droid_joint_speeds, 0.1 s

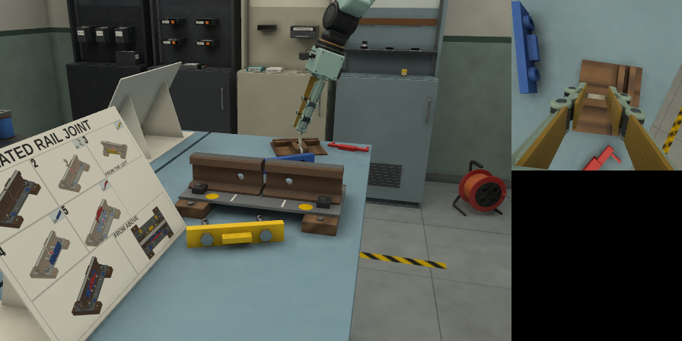R joints 33 52 87 29 33 -78, 869 -447 101, 30 12 -95, 36 -93 0, 37. Torso joints 157. Camera 631 1007 470, 24 -91 -34, -97 -26 0

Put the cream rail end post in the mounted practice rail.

[0.00, -0.08, -0.05, -0.10, 0.13, 0.12, 0.80, 0.000]
